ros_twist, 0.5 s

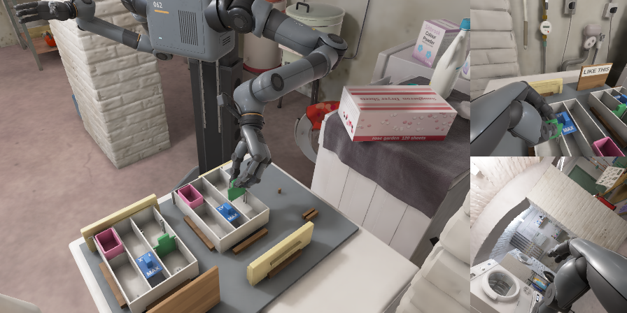R 288 -493 333, 86 51 7, 50 -86 5, 96, tips 17 -13 122, 29 106 124, 6 107 125, -18 107 121. L 521 437 109, 56 -23 -79, -39 -92 -1, 2, tips 17 -36 123, 24 -55 125, 6 -55 124, -14 -42 56. Base. Camera 1037 706 646, -69 -37 -62, -47 88 0

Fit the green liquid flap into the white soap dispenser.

right_twist: {linear: {x: 0.000, y: 0.000, z: 0.000}, angular: {x: 0.00, y: 0.00, z: 0.00}}
right_gripper: {position: 0.096}
right_thumb: {thumb_x: 0.000, thumb_y: 0.000, thumb_z: 0.000}
right_index: {index_x: 0.000, index_y: 0.000, index_z: 0.000}
right_middle: {middle_x: 0.000, middle_y: 0.000, middle_z: 0.000}
right_ring: {ring_x: 0.000, ring_y: 0.000, ring_z: 0.000}
left_twist: {linear: {x: -0.003, y: 0.002, z: -0.005}, angular: {x: -0.01, y: -0.03, z: 0.02}}
left_gripper: {position: 0.000}
left_thumb: {thumb_x: 0.000, thumb_y: 0.000, thumb_z: 0.000}
left_index: {index_x: 0.000, index_y: 0.000, index_z: 0.000}
left_middle: {middle_x: 0.000, middle_y: 0.000, middle_z: 0.000}
left_ring: {ring_x: 0.000, ring_y: 0.000, ring_z: 0.000}
cmd_vel: {linear: {x: 0.000, y: 0.000}, angular: {z: 0.000}}
